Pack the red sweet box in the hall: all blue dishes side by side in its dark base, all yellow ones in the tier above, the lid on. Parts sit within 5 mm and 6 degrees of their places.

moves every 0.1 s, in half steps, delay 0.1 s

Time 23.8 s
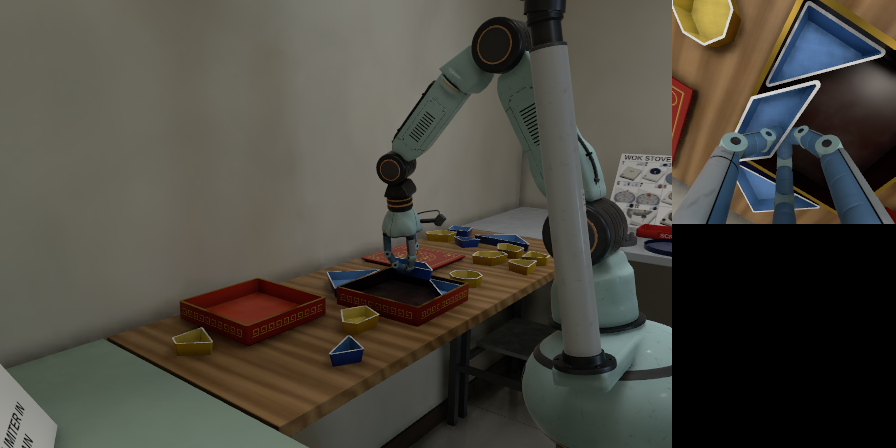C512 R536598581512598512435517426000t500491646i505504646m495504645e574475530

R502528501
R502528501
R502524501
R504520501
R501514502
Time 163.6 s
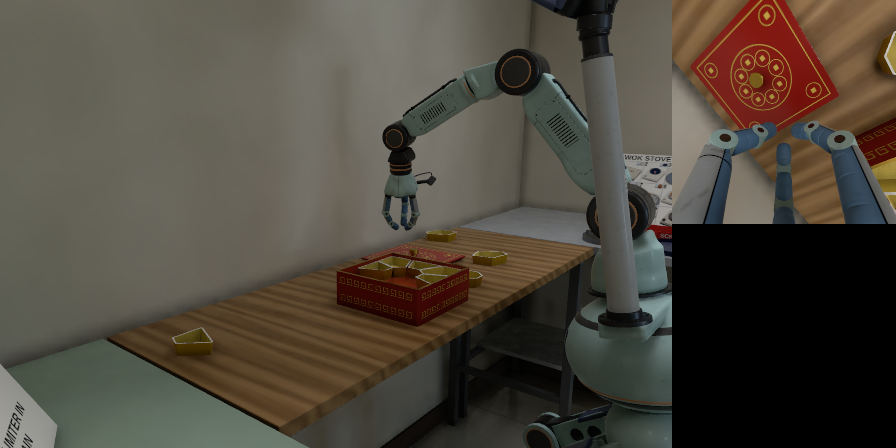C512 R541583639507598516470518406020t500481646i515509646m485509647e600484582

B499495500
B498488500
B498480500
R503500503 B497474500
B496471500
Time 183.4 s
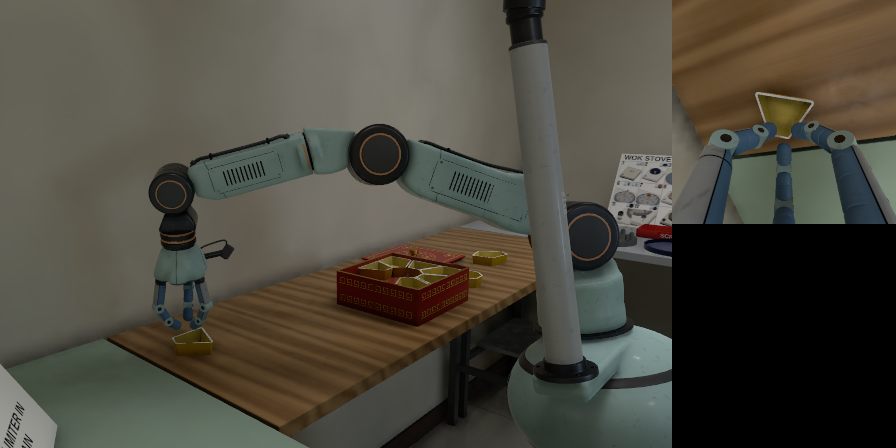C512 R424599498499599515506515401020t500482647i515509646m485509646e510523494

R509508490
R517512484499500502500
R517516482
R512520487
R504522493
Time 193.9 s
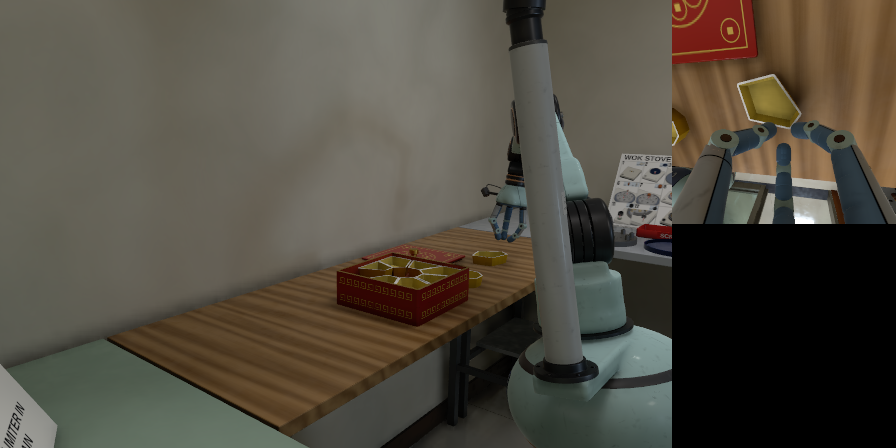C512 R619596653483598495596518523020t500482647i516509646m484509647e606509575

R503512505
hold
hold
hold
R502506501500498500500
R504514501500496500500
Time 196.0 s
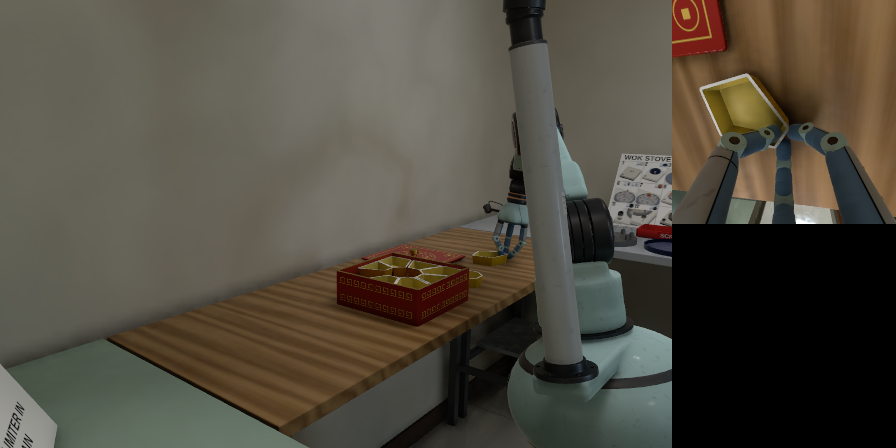C512 R621608654483598496596518523006t500489647i510506647m491505648e608516578

Ri495497500
Rt500506497i495497497m507495496
Rt500515493i486491489m517489490
Rt500522488i478487481m525485482
R500498500t500523487i475485479m526484479
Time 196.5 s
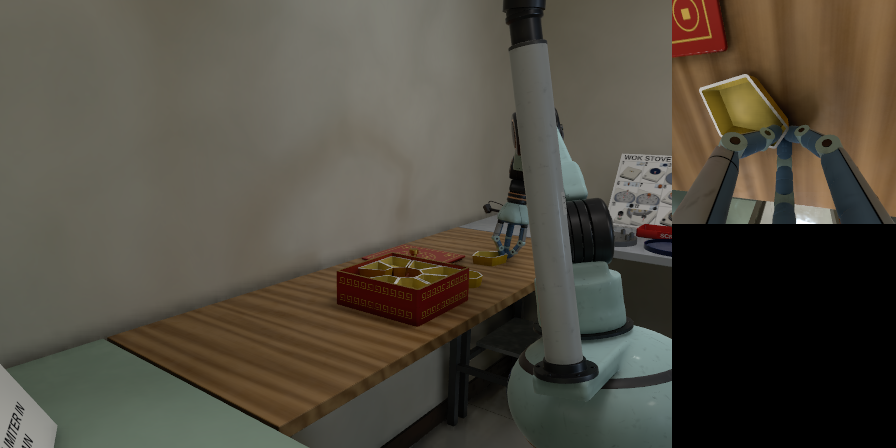C512 R621608654483598496596518523001t500490647i507504647m494504646e608516578

R499482498
R492462492t500522487
R475442477
R455430459500502500500
R435434441500504500500
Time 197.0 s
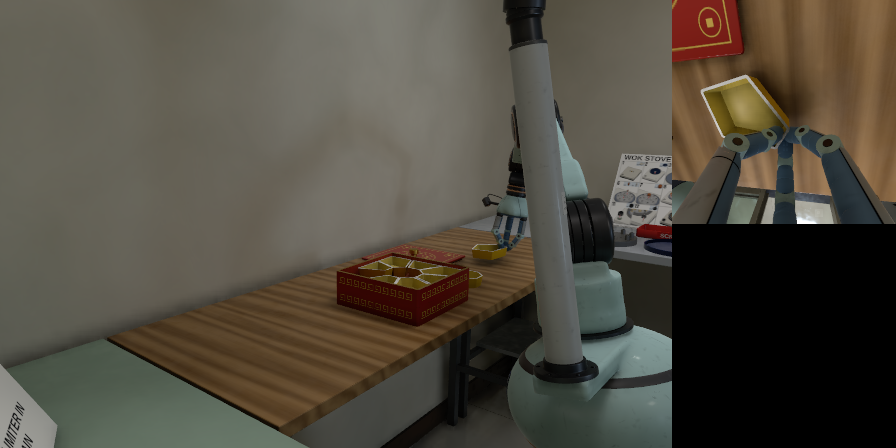C512 R617599651483598496596518523000t500491647i506504646m496505646e604505572

R422446427500504500500
R414458419500504500500
R412470418498504501500
R410480418498504501500
R409486415498504501500
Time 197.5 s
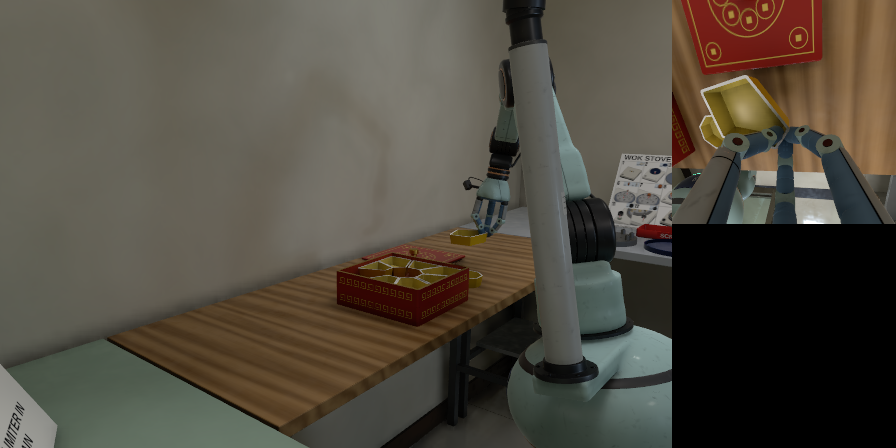C512 R594587630483598497597518519000t500491647i506504646m496505646e590484553

R407488413498506501500
R409492415
R408494417498504501500
R408496417498506501500
R410498418500506500500
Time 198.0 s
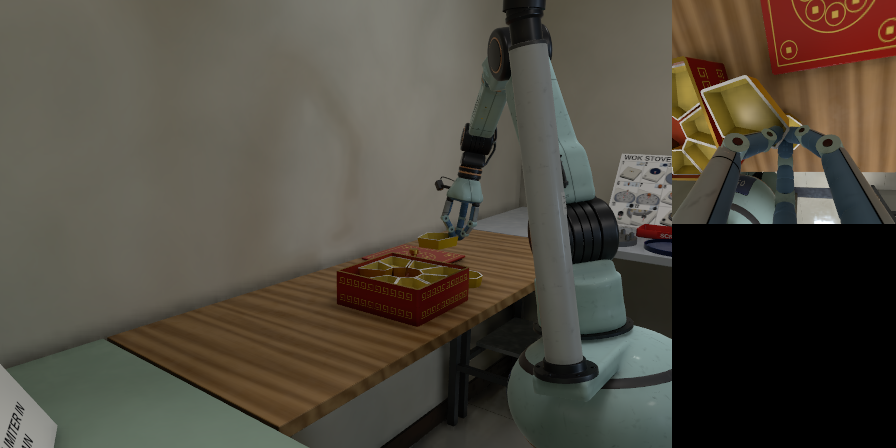C512 R571584609482598498597518515000t500491647i506504646m496505646e583475537

R410500418499504502500
R409500415498504501500
R409500415498504501500
R410500418499504502500
R412500420499506502500
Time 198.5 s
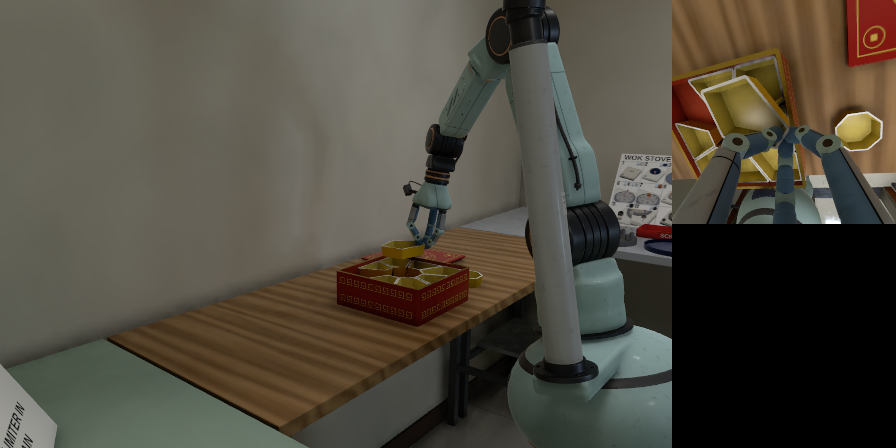C512 R546584586483599498598517510000t500491647i506504646m496505646e579470521

R420500429
R433500441499504502500
R451504458
R470506473
R483504487
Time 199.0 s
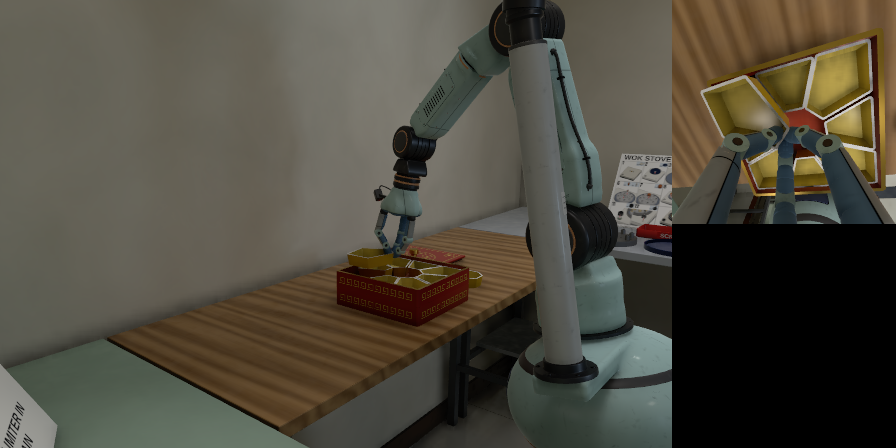C512 R525585568483598500598517506000t500491647i506504646m496505646e578468514

R495500497498500501500
hold
hold
R498504499498504501500
R498508499497506503500
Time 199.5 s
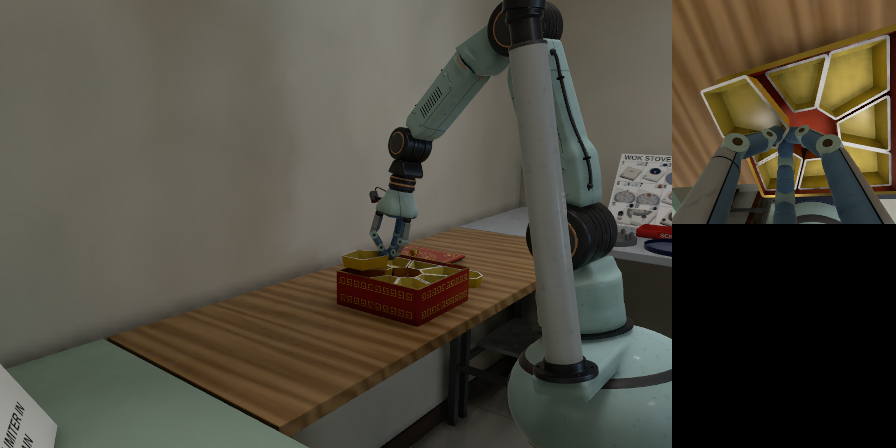C512 R524585567482598499598518506000t500491647i506504646m496505646e578468515

R499510502497504503500
R499512502498502501500
R498518499
R498524499
R500528500
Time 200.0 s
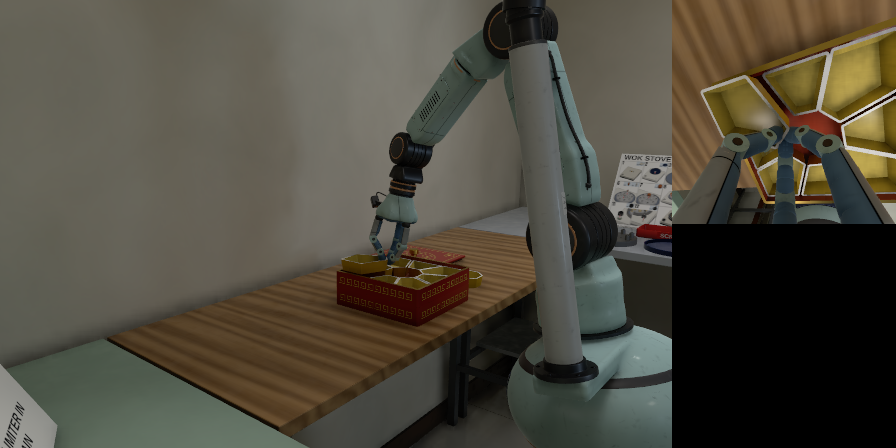C512 R523589567480598497598520502000t500491647i506504646m496505646e575469518

R500528500
R500524500
R500520500
R500512500
R500508500
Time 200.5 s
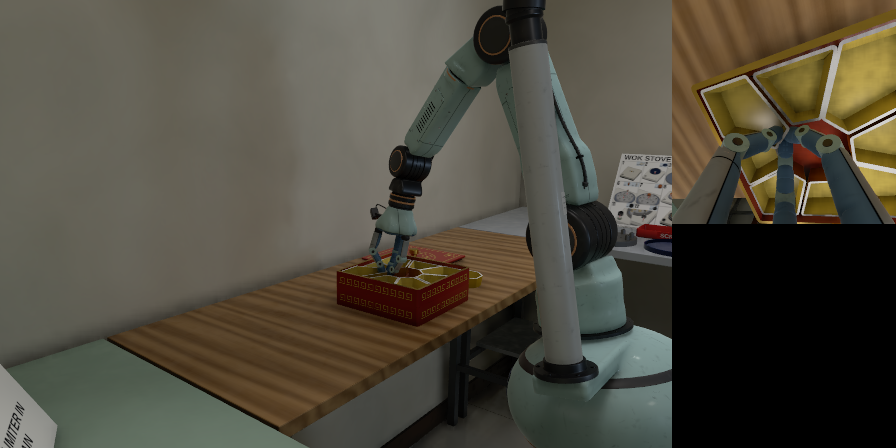C512 R523596567481598497598520502000t500491647i506504646m496505646e573471521

hold
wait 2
Rt500511494i487492491m513491491
Rt500501500i499500500m501500500
Rt500498500i502501500m498501500
Rt500496500i503502500m496502500
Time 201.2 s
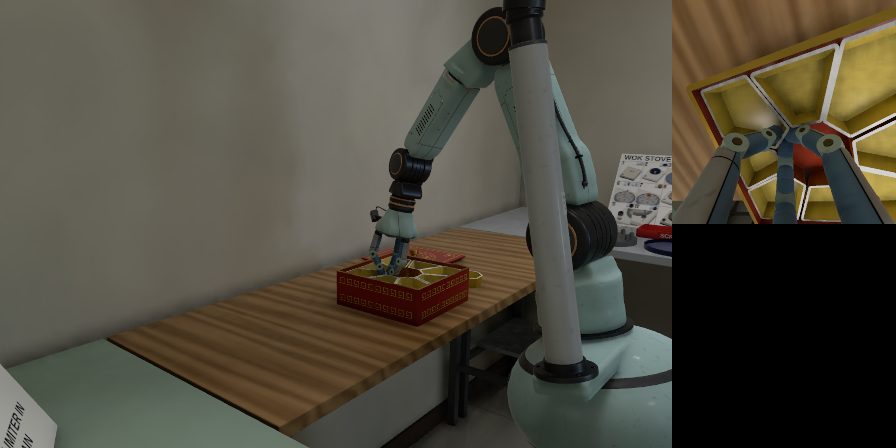C512 R523597567480598497598520502003t500489647i508506647m495506647e573471521

Rt500494499i505502499m493503499
Rt500494499m493502500
Rt500497499i504502500
hold
Rt500501500
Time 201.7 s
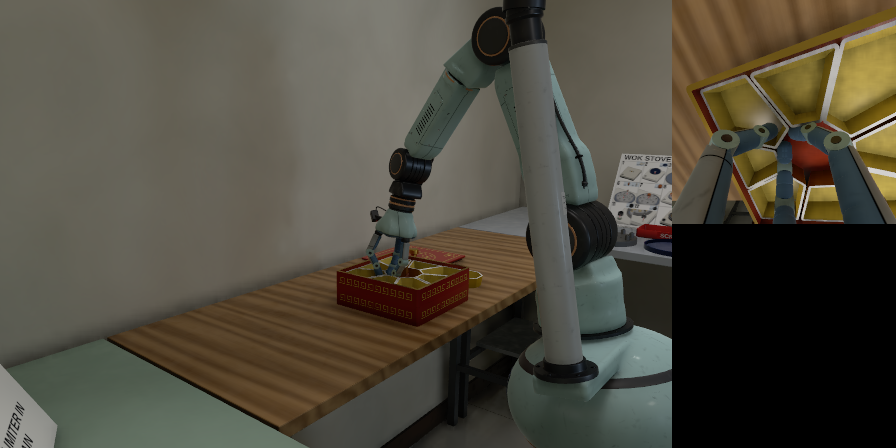C512 R523597567480598497598520502015t500483646i513508646m488508646e573471521

R504500501m499500500
R506494502
R502482501
R500470500
R500458500
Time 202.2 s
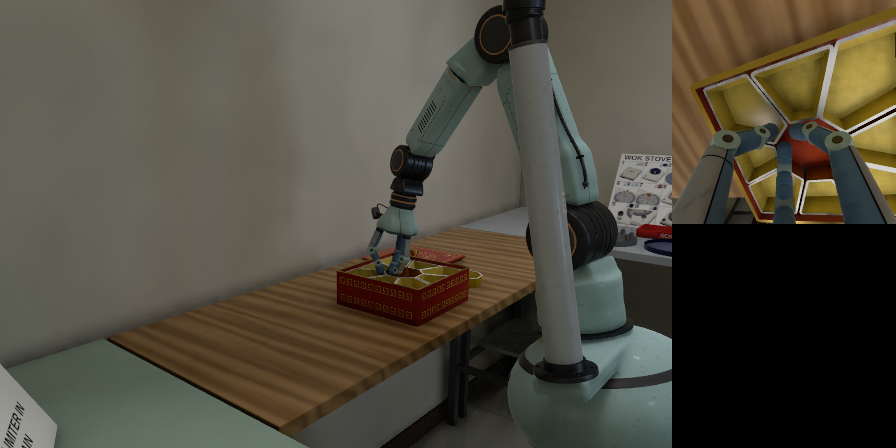C512 R524593567480598497598520502016t500484646i513508646m487508646e575470519

R500450500
R500448500
R509460505500504500500t500498500i502501500m498501500
R525482513500510500500
R550496524501518498500
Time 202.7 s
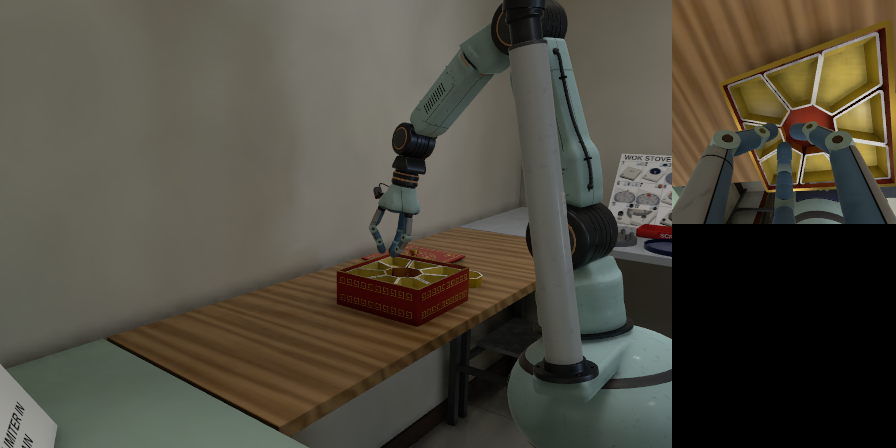C512 R525582568480598498598520500017t500483646i514509646m486509646e579468513

R576502535501528498500
R596504542501536498500m499500500
R609506548501540498500
R613510551501542496500
R614514553501542496500
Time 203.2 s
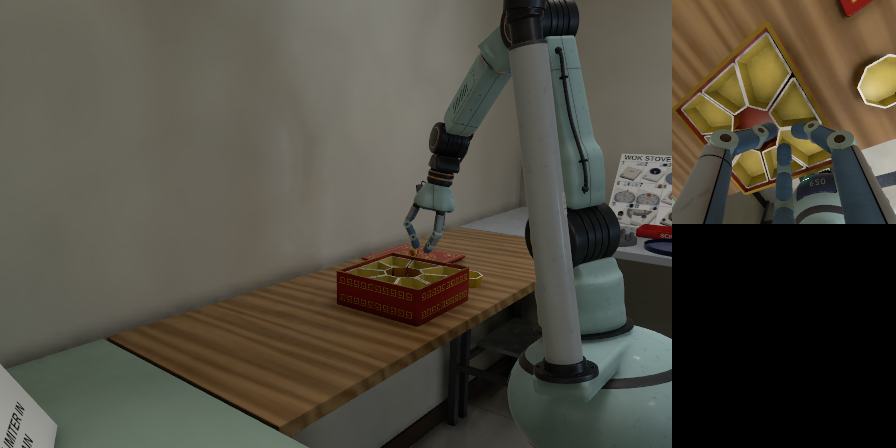C512 R550583579481598504594519471020t500482646i515509646m484509646e583467511

R610520552501540496500
R610528552502540494500
R598538545502536494500
R577548535501530496500
R553550525501520496500
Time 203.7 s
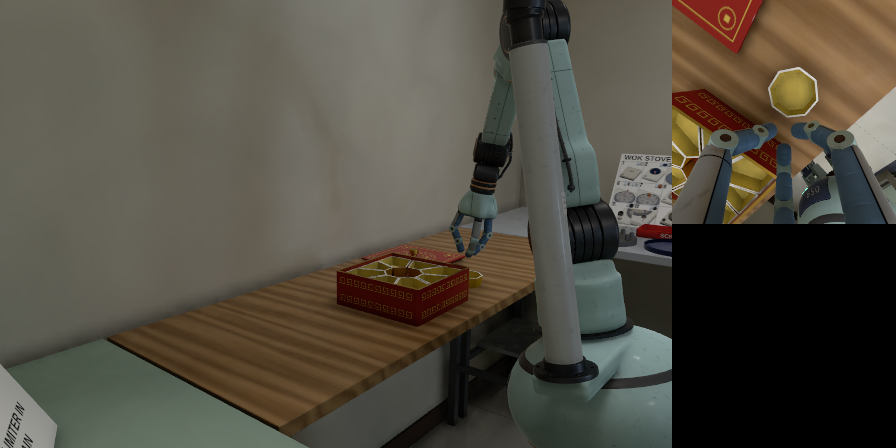C512 R579590592485598510577518439020t500482646i515509646m484509646e584468520

R527544514501510496500
R511532505
hold
hold
R500500500
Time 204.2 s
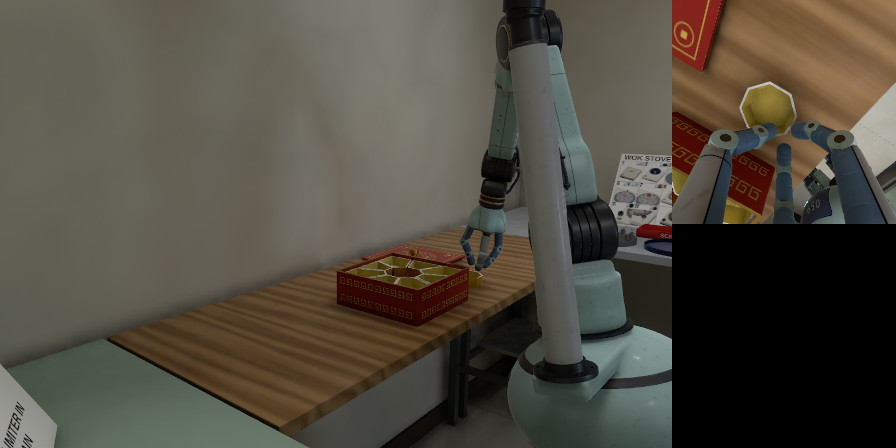C512 R584599595488599511573517434020t500482646i515509646m484509646e585471529

hold
R502504499
R507508498500498500500
R509516496
R509522498500498500500
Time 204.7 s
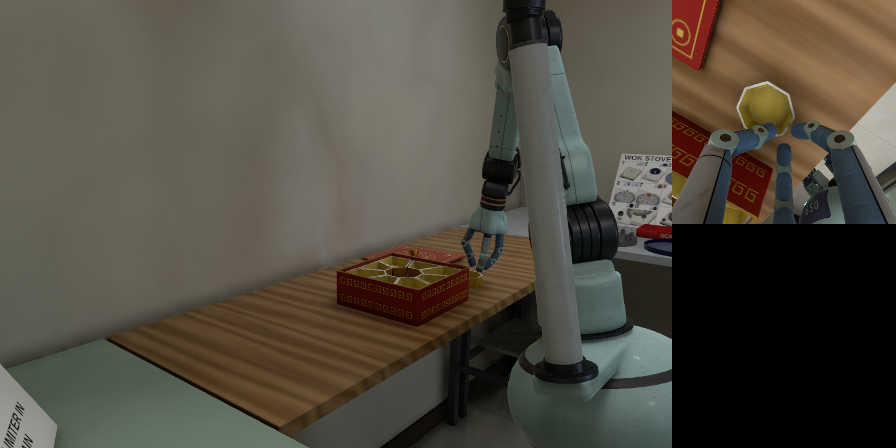C512 R586601594488599511574517435020t500482646i515509646m484509646e585472531

R504528499
R501532498
R500528500
R500520500
R500510500
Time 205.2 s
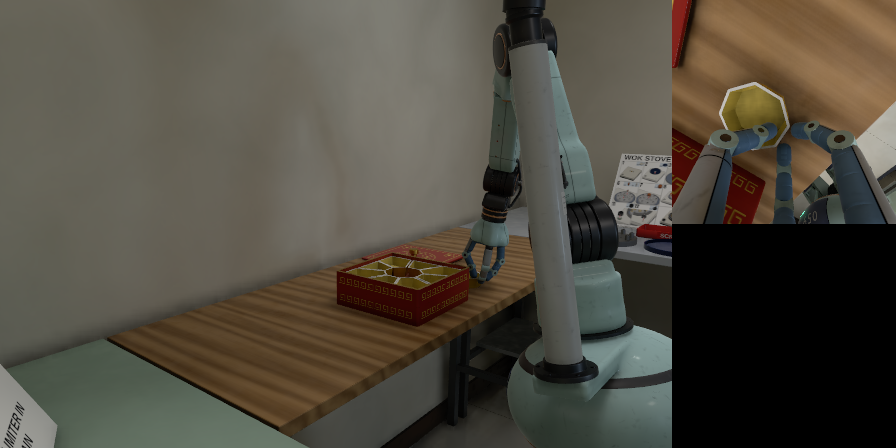C512 R586608594488599511574517435020t500482646i515509646m484509646e585475537

R500504500
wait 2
Rt500504500i496497500m504498500
hold
Rt500504500m504498500
Rt500504500i496498500m504497500
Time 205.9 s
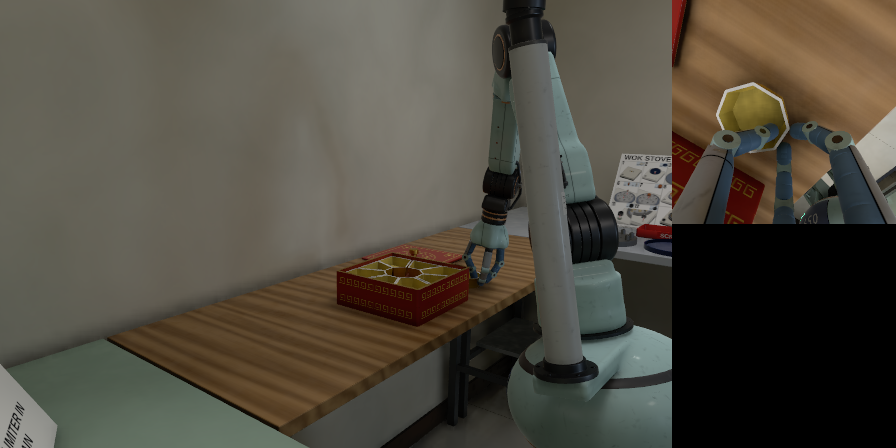C512 R586608594488599511574517435013t500486646i512507646m487508647e585475537

Rt500504500i496498500m504497500
Rt500504500i496498500m504497500
Rt500499500i496497500m505497500
Rt500499500i500499500m505497500
Rt500501499i499499499m504498499
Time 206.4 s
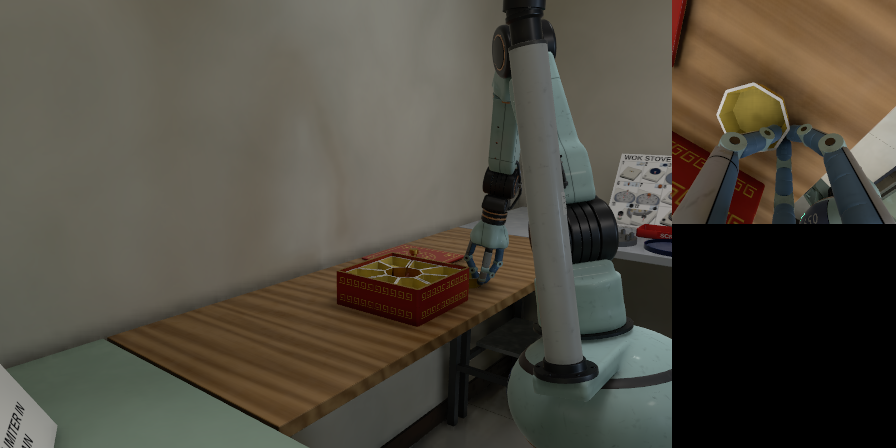C512 R586608594488599511574517435005t500488647i508505647m492505647e585475537

Rt500510496i490494494m509494494
Rt500518491i480489486m518489486
Rt500523487i474485480m523485480
Rt500521487i476486480
R500490500m524486480
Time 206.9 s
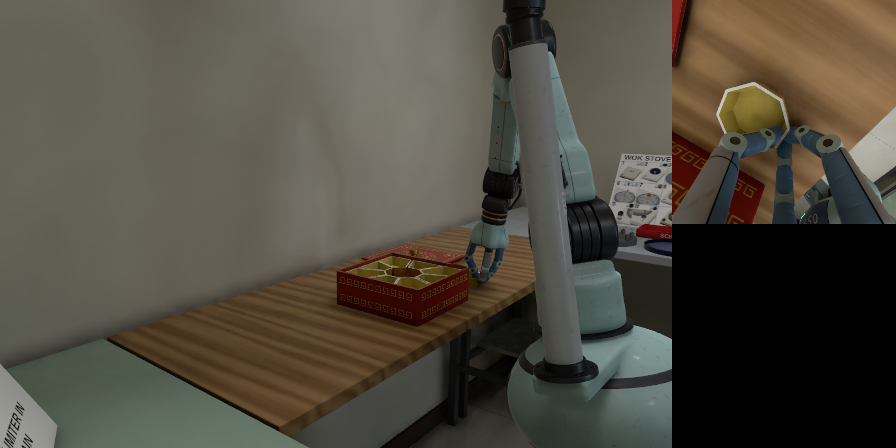C512 R586608594488599511574517435000t500491646i505504645m495504646e585475537

R500474500t500520488
R495452497500496500500
R488426493500492500500
R469414483500484500500
R446416471500472500500
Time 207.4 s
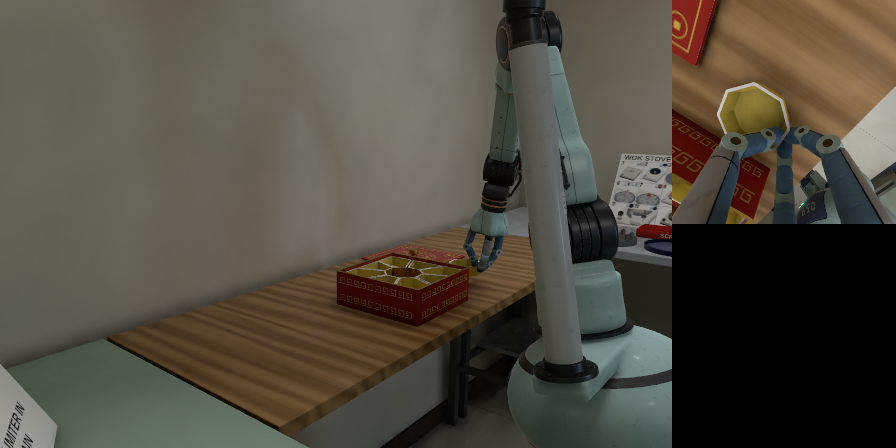C512 R584595593487599511577517439000t500491646i505504645m495504646e584469523

R422438460499462502500
R406466450499452502500
R400490442498446501500
R403500439498446501500
R410500441499452502500
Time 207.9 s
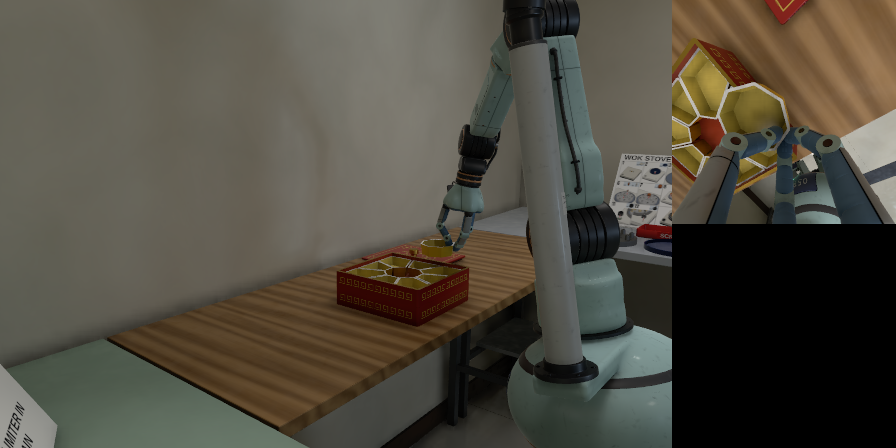C512 R561584580484599505595516474000t500491646i505504645m495504646e584466510

R421500446499458502500
R441504457499466504500
R460508471497476503500
R476506483498486501500
hold
